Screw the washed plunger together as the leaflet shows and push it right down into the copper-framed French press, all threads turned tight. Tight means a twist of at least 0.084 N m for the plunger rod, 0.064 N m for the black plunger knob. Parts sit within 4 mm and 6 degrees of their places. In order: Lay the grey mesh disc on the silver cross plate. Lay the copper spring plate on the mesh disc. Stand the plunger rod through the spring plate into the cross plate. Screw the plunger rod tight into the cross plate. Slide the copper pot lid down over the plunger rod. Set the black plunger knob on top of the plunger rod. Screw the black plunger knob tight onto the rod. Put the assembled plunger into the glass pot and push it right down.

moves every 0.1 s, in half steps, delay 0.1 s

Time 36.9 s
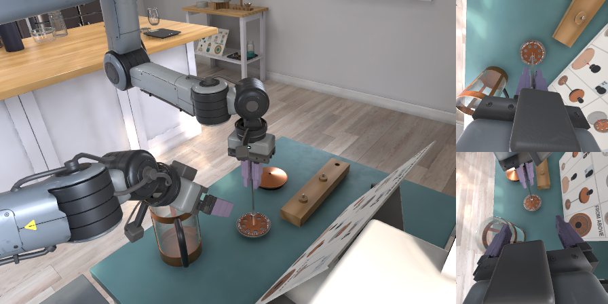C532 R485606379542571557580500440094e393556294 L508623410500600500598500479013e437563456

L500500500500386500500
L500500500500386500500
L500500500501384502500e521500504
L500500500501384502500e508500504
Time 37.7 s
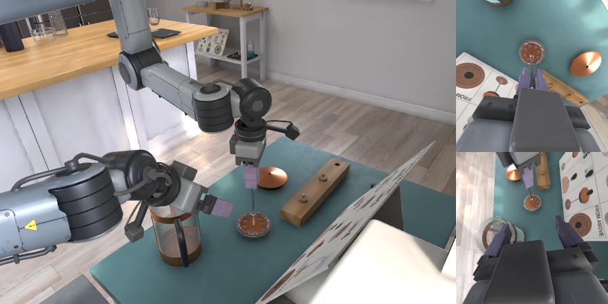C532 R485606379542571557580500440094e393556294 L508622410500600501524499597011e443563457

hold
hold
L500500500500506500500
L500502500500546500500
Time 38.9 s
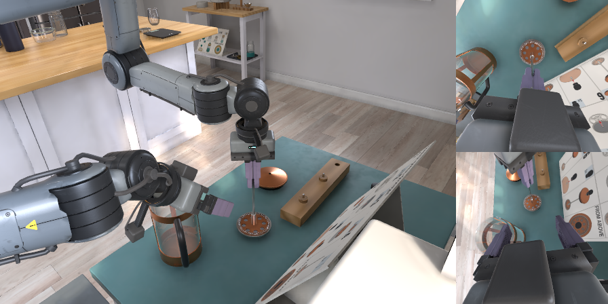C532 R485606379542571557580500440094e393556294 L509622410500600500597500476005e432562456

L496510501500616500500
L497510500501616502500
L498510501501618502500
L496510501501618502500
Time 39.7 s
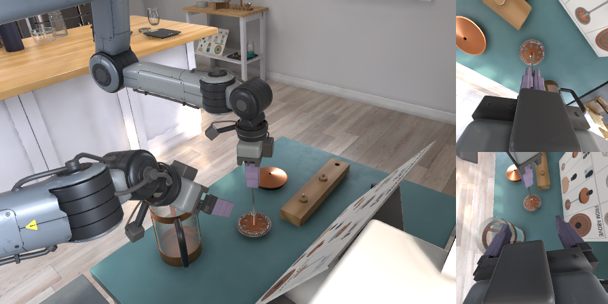C532 R485606379542571557580500440094e393556294 L508623410500600500454500411005e428562451

L496510501500616500500
L496510501500618500500
L498510501501618502500
L497510500501618502500
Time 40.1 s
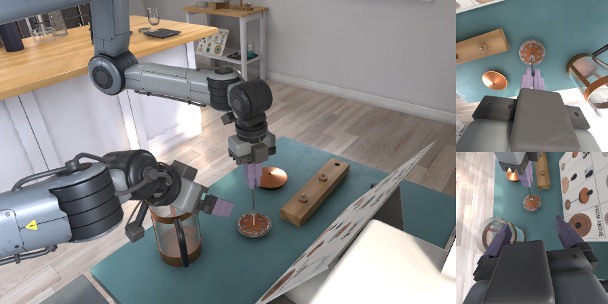C532 R485606379542571557580500440094e393556294 L508623410500600500402500480005e429562447

L498510501500618500500e520504484
L498510501500616500500
L497510500501616502500
L497510500500618500500
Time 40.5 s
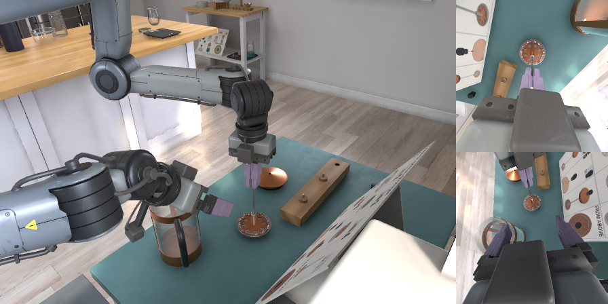C532 R485606379542571557580500440094e393556294 L508623410500600500423500564005e433563440

L498510501500618500500e509502511
L497510500500616500500e502502522
L497510502500612500500e503502520
L498510501500574500500e505500516
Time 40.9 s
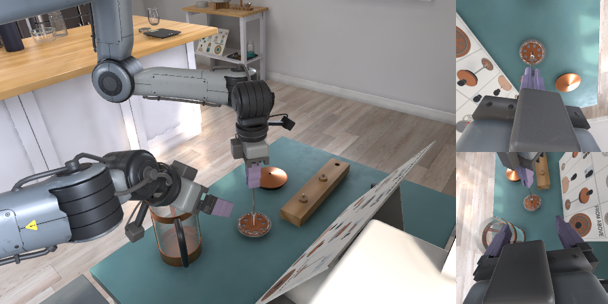C532 R485606379542571557580500440094e393556294 L508623410500600500501500600005e433563440

Le505500516
L497510500
hold
L500500500
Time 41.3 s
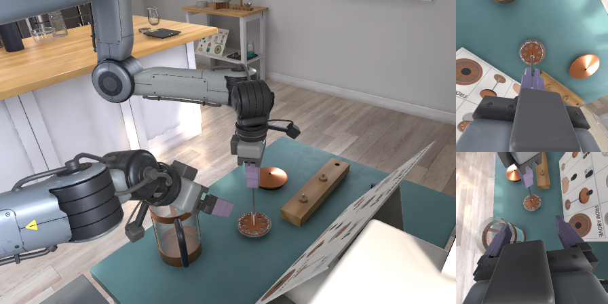C532 R485606379542571557580500440094e393556294 L508623410500600500523500597005e433563440

hold
L500500500
hold
L500500500500500500510
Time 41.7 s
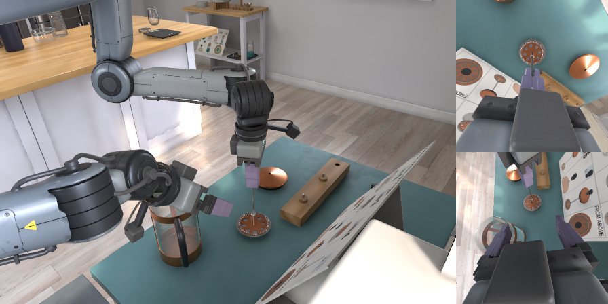C532 R485606379542571557580500440094e393556293 L508623410500600500522500597005e433563439

L500500500500500500508
hold
hold
L500500500500498500500
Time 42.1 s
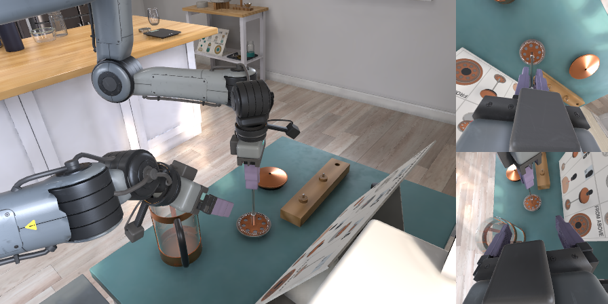C532 R485606379542571557580500440094e393556293 L508623410500600500522500597013e433563439

L500502500500466500500
L500506500500418500500
L498504501500390500500
L498500501500384500500
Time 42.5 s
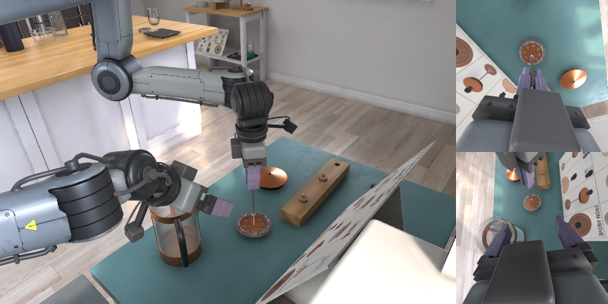C532 R485606379542571557580500440094e393556293 L508623410500600500470500595013e431563443

L500498500502384499500
L500496500502386499500
L500498500499386498500
L500498500499384498500
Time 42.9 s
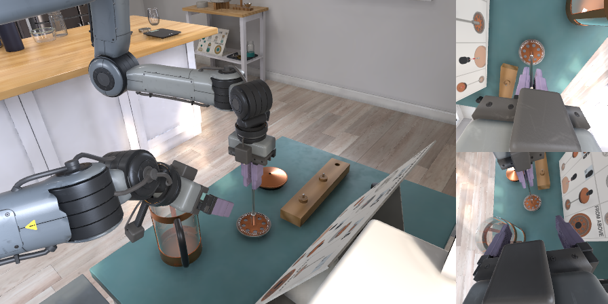C532 R485606379542571557580500440094e393556293 L508623410500600500407500537013e428562448

L500500500500384500500
L500500500502384499500
L500500500502384499500
L500500500500384500500
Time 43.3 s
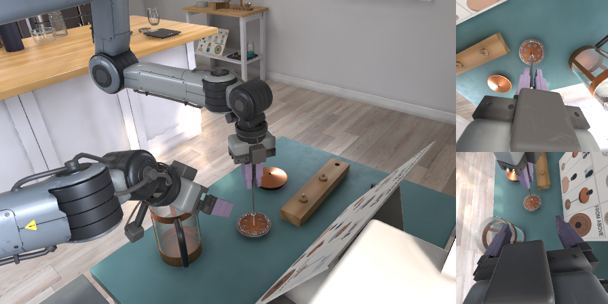C532 R485606379542571557580500440094e393556293 L508623410500600501414500450013e428562452

L500500500499384498500
L500500500500384497500
L500500500500386500500
L500500500500386500500
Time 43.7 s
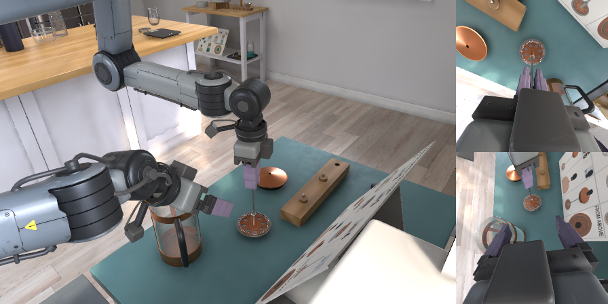C532 R485606379542571557580500440094e393556293 L508623411500600500485500401013e429562454

L502500499500384500500
L501500502500384500500
L500500500500384500500
L500502500502384499500
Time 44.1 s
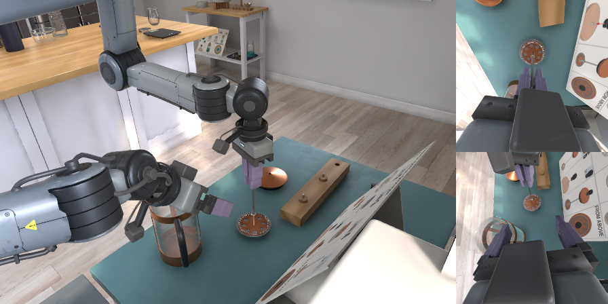C532 R485606379542571557580500440094e393556293 L508623410500600500568500427013e433562456

L500500500502386499500
L500500500500386500500
L500500500500384500500
L500500500500384500500
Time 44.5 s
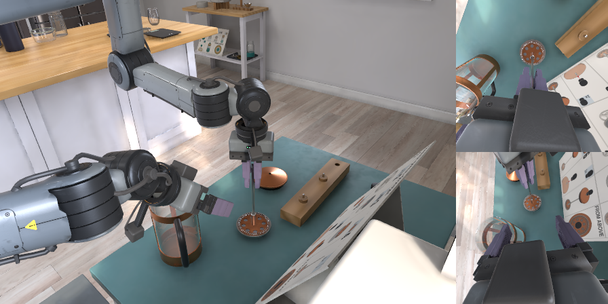C532 R485606379542571557580500440094e393556293 L508623410500600500598500519013e438563456

L501500502502384499500
L500500500502384499500e517500502
L500500500500386500500e503500500
L497502500500386500487e502502499
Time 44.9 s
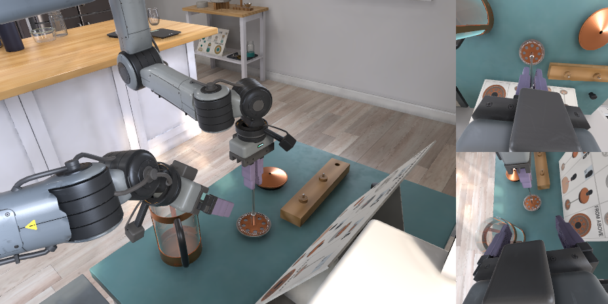C532 R485606379542571557580500440094e393556294 L508623410500600500557500583013e442563456

L500500500500420500500
L502500499500468500500
L500500500
L498500501500500500500
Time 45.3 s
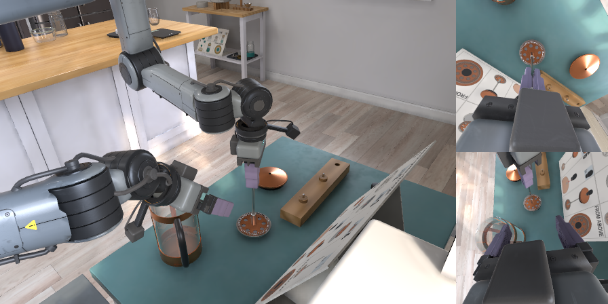C532 R485606379542571557580500440094e393556294 L508623410500600500523500597005e443563457

hold
L500500500500502500500
L500502500500536500500
L500504500500584500500
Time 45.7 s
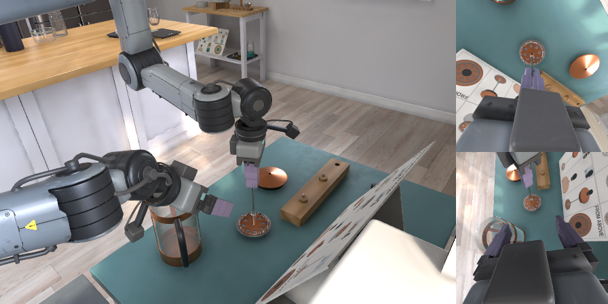C532 R485606379542571557580500440094e393556294 L508623410500600500534500594005e442563456

L500506500500610500500
L500508500500616500500
L497510500500616500500
L497510500500618500500
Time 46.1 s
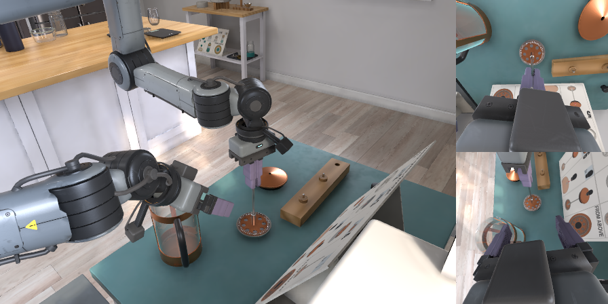C532 R485606379542571557580500440094e393556294 L508623410500600500593500535005e436563456

L497510500500618500500
L497510500500618500500
L497510500501618502500
L497510500501618502500
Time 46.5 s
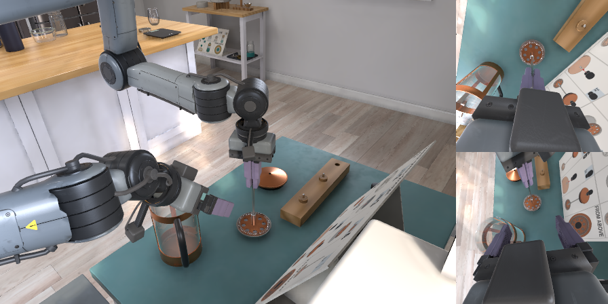C532 R485606379542571557580500440094e393556294 L508623410500600500586500448005e432562455

L496510501500616500500
L496510501500616500500
L497510500501618502500
L497510500501618502500
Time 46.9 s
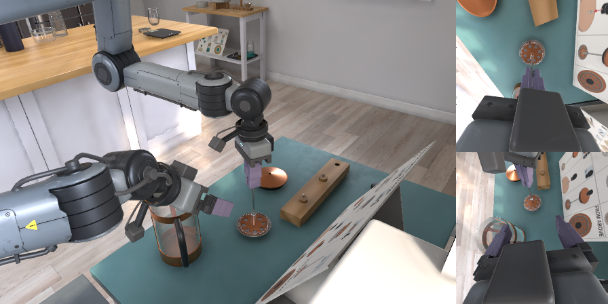C532 R485606379542571557580500440094e393556294 L509623410500600500513500401005e429562453

L496510501501616502500
L496510501501616502500
L497510502501618502500
L496510501501618502500
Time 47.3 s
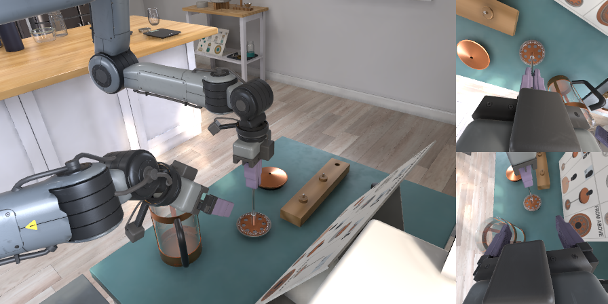C532 R485606379542571557580500440094e393556294 L508623410500600500431500428005e428562450

L497510502501618502500
L497510502503618500500
L497510502503616500500e518504488
L497510502501616502500
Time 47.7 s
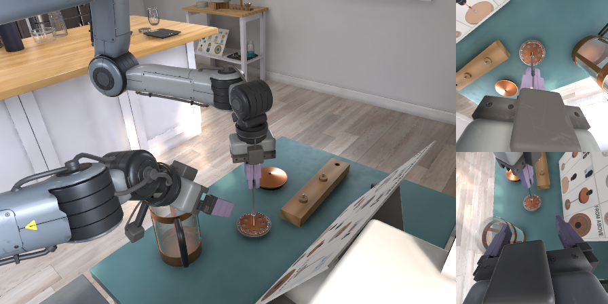C532 R485606379542571557580500440094e393556294 L508623410500600500400500509005e430563445

L498510501501616502500
L498510501500618500500
L498510501500618500500
L498510501502618499500e513502513
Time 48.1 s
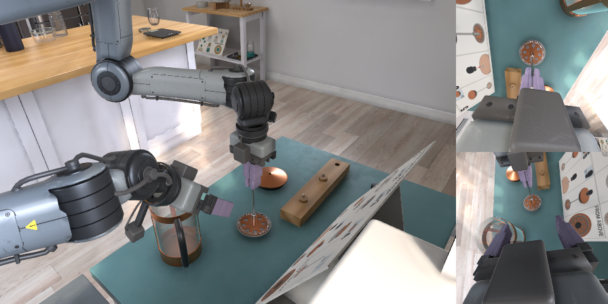C532 R485606379542571557580500440094e393556293 L508623410500600500445500583005e434563439

L498510501502616499500e506502526
L497510502500616500500e504500525
L498510501500582500500e506500523
L498510501500534500500
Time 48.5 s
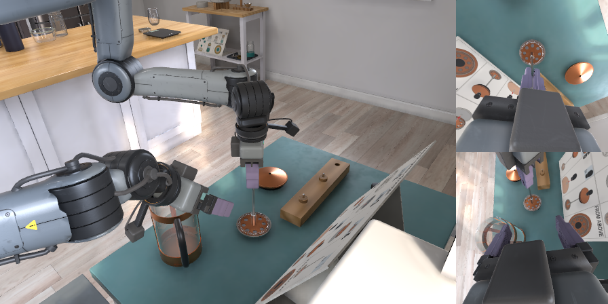C532 R485606379542571557580500440094e393556293 L508623410500600500520500598005e433563440

hold
hold
L499500498
hold
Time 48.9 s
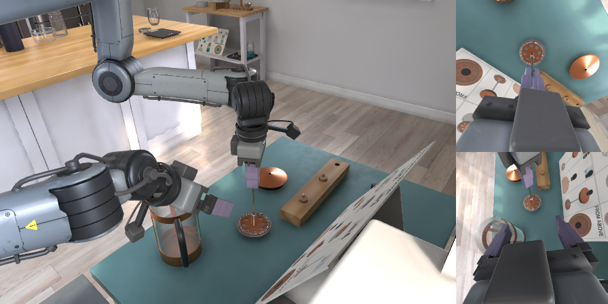C532 R485606379542571557580500440094e393556294 L508623410500600500522500597005e433563439

hold
hold
hold
L501500502500500500510
L501500502500500500508
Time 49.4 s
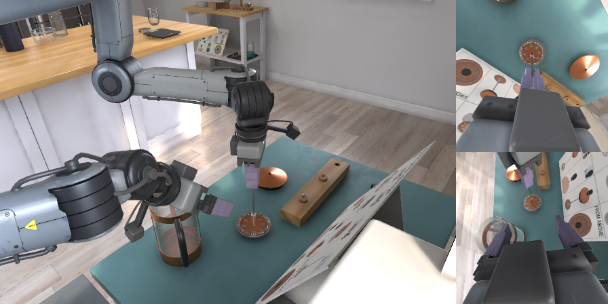C532 R485606379542571557580500440094e393556293 L508623410500600500523500597005e433563439

hold
L500500500
hold
hold
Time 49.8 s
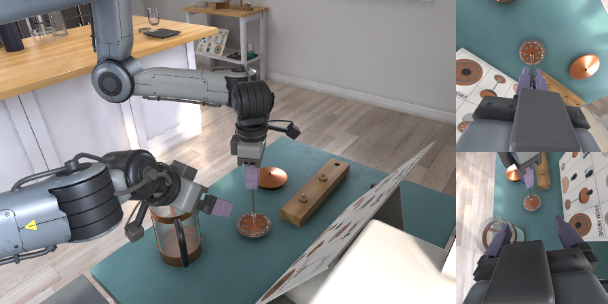C532 R485606379542571557580500440094e393556293 L508623410500600500523500597013e433563439

L500500500500496500500
L500504500500460500500
L500506500500414500500
L498502501502390499500
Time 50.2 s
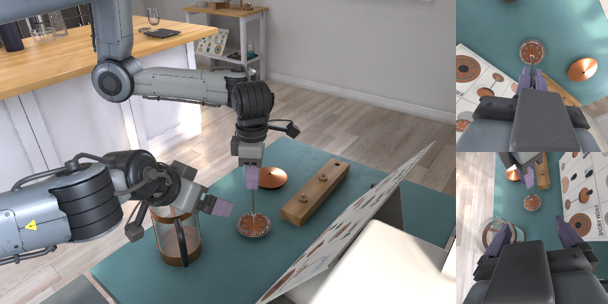C532 R485606379542571557580500440094e393556293 L508623410500600500500500600013e432563442

L500498500502384499500
L500498500499384498500
L500496500499386498500
L498498501502386499500
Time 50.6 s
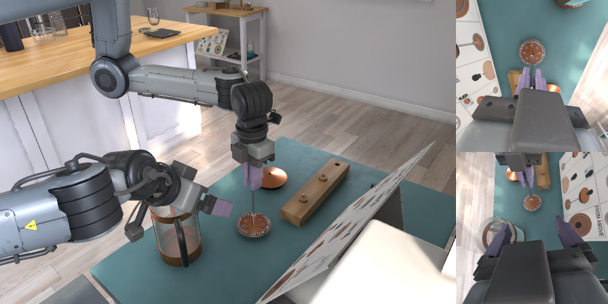C532 R485606379542571557580500440094e393556293 L508623410500600500416500554013e429562447

L500500500502384499500
L500500500499384498500
L500500500499384498500
L500500500500384500500
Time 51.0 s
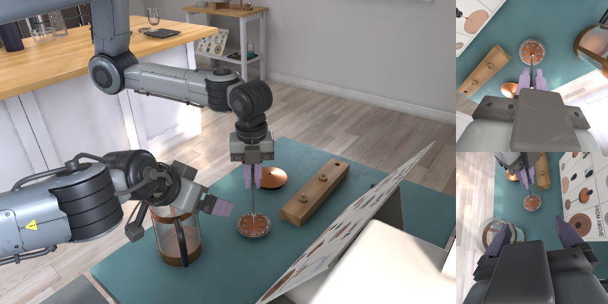C532 R485606379542571557580500440094e393556293 L508623410500600500402500479013e428562451

L500500500500386500500
L500500500502386499500
L500500500502384499500
L501500502500384500500
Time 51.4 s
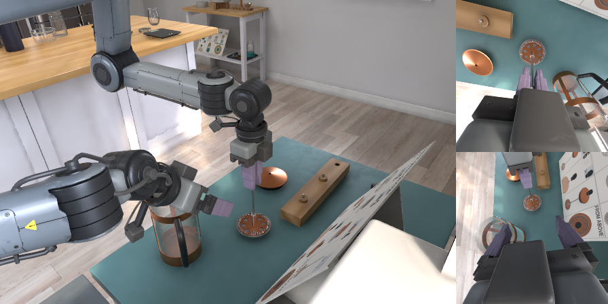C532 R485606379542571557580500440094e393556293 L508623410500600501455501410013e429562454

L500500500500384500500
L500500500500384500500
L500500500499386498500
L500502500502386499500
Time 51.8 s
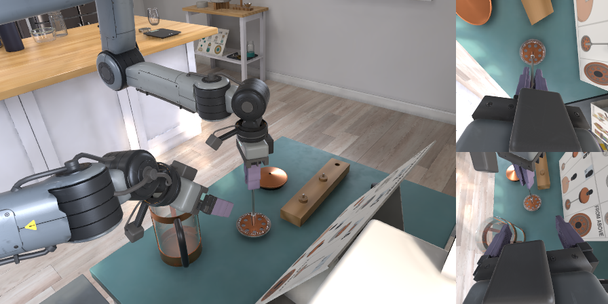C532 R485606379542571557580500440094e393556293 L508623410500600500542500409013e432562455

L500502500502384499500
L503498500500384500500
L500500500500386500500
L500500500500384500500
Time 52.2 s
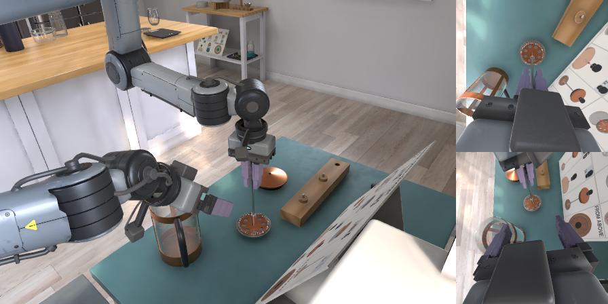C532 R485606379542571557580500440094e393556293 L508623410500600500597500476013e437563456

L500500500500384500500
L500500500502384499500
L500500500502386499500e515500503
L500500500500386500500e499500498
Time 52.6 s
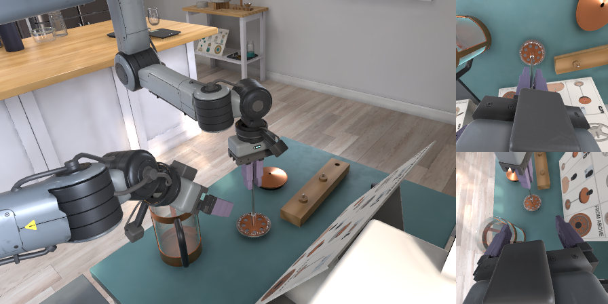C532 R485606379542571557580500440094e393556294 L508623410500600500579500561013e442563456

L497502500500388500487e502500499
L500500500500424500500
L503498500500470500500
L500500500
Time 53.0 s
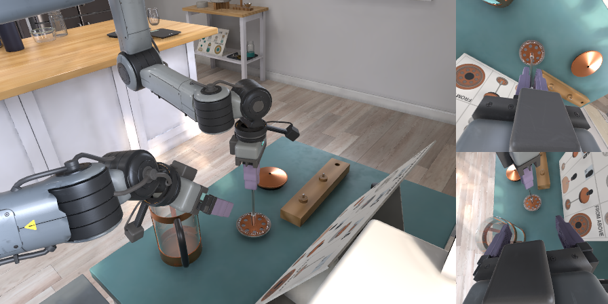C532 R485606379542571557580500440094e393556294 L508623410500600500524500597013e443563456

hold
hold
L500502500500504500500
L500502500500540500500
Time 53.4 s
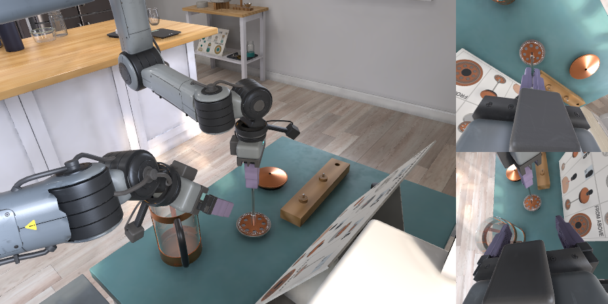C532 R485606379542571557580500440094e393556294 L508623410500600500524500597005e443563456

L500506500500588500500
L500508500500612500500
L498510501500618500500
L497510500500618500500
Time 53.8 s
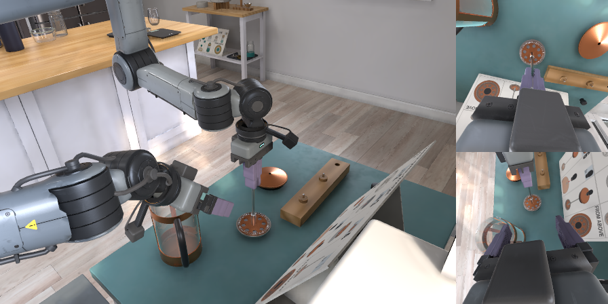C532 R485606379542571557580500440094e393556294 L508623410500600500578500562005e437563456

L497510500500618500500
L497510500500618500500
L497510500500616500500
L498510501500618500500
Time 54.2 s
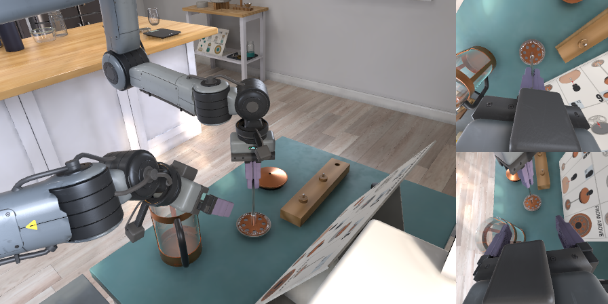C532 R485606379542571557580500440094e393556294 L508623410500600500598500478005e432562455

L497510500501618502500
L497510500501618502500
L496510501500618500500
L496510501500616500500
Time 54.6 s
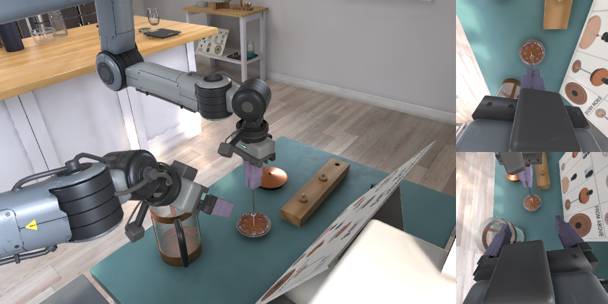C532 R485606379542571557580500440094e393556294 L508623410500600500544500410005e429562454

L498510501501618502500
L498510501501618502500
L497510500500618500500
L497510502500618500500
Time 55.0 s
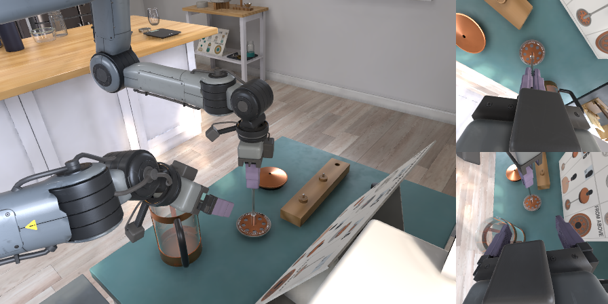C532 R485606379542571557580500440094e393556294 L508623410500600500457500410005e428562451

L498510501500618500500
L497510500501618502500
L498510501502618499500
L498510501500618500500e518504488
